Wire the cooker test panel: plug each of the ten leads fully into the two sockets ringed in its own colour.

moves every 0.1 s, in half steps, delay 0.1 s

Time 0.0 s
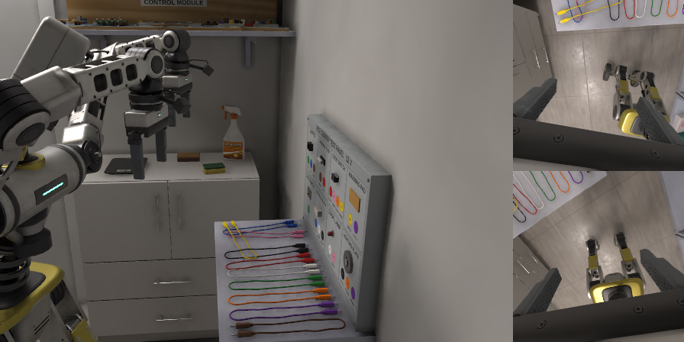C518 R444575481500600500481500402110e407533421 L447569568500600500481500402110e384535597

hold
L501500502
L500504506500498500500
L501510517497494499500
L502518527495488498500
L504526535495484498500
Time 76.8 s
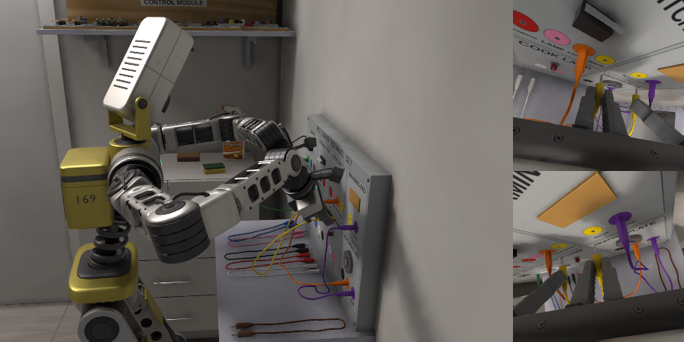C518 R543609491554574540509542410012e468578413 L541609510560574471509458410011e484579593

R520502501501502497500 L519498505
R537502500500502496500 L538496508498500501500
R538502502500502496500 L539498506
R529500503 L529498503
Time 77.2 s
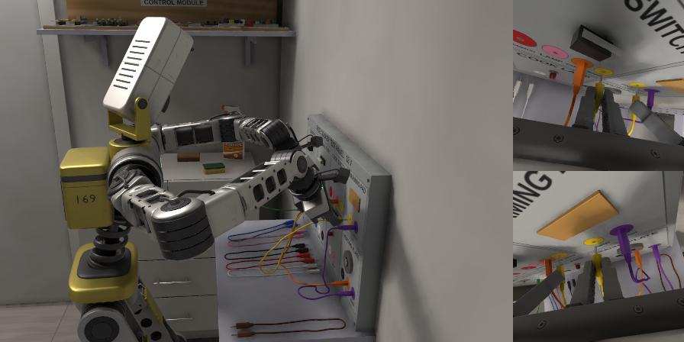C518 R548609491556573539508542410012e470577414 L546608511560575471509458410011e484580592

R525498503 L528498504
R529498501 L531498507
R533498502 L535498507
R539498501 L542500507
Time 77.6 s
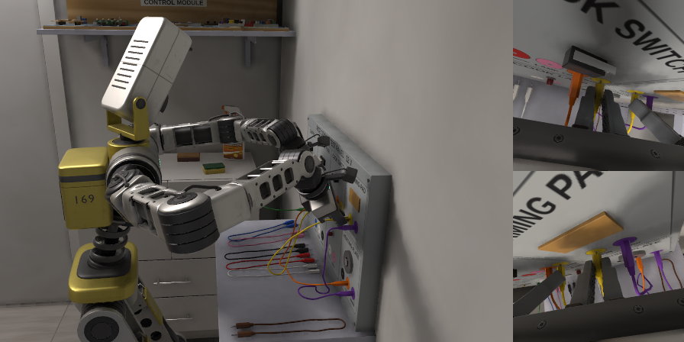C518 R550609492555574539508542410012e473576416 L548608511558576470508458410011e484581590

R538498502 L542500507
R530498500 L537500506499496492500
R524498501 L526500506
R517498499 L519500505e499494509
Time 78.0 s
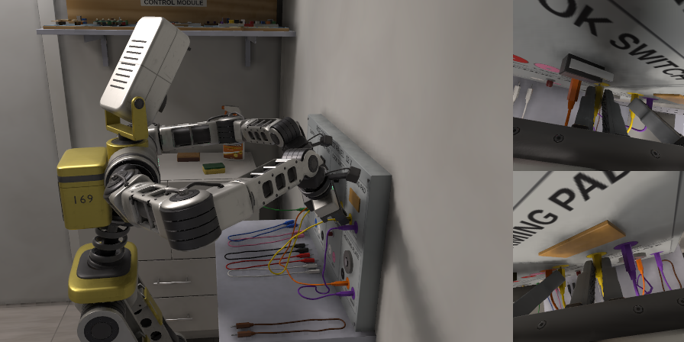C518 R551609492554574539508542410012e475575418 L549608511557576470508458409011e484581589

R508498499 L510500504e498494512
R502498499 L504500505e499496509
R502498499 Le499498507
L504500505
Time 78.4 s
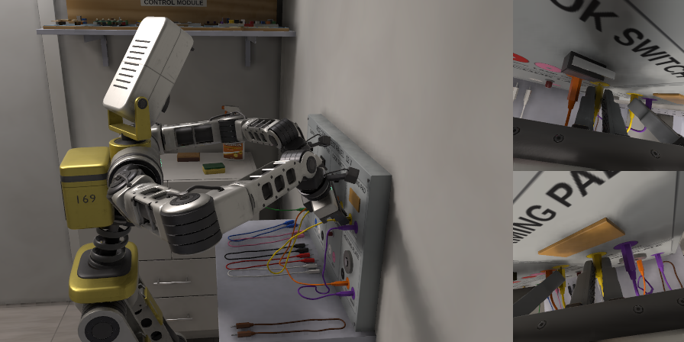C518 R551609492556573539508542410012e473576417 L549608511559575470508457410011e485580590

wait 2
R502498499
L506500504501498497500
L506500504502498495500
L510500504501498493500
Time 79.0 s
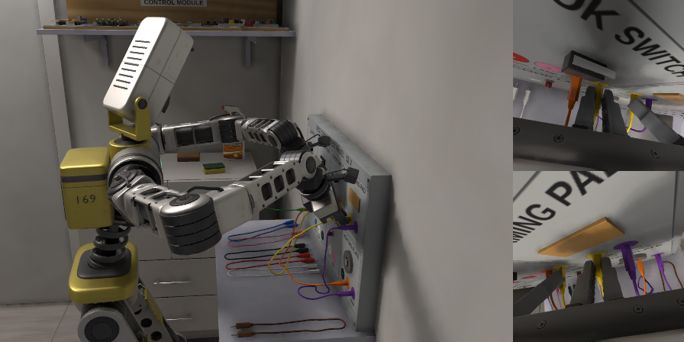C518 R551609492556573539508542410012e473576416 L549608511560574470508457410011e484580591

L518498506
L525498507
L531498507
L538498508
